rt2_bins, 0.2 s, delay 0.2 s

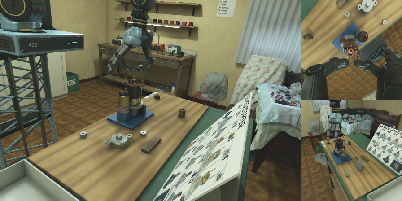R 539 129 235, -5 -5 -100, -75 -65 7, 14, tips 0 -20 156, 30 101 174, 0 17 159, -30 102 174. Base. Camera 913 -564 426, -35 86 -38, 91 41 10

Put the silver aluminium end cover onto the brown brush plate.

0 128 128 130 127 128 128 227 128 128 128 128 131 125 128 128 128 128 134 124 128 128 128
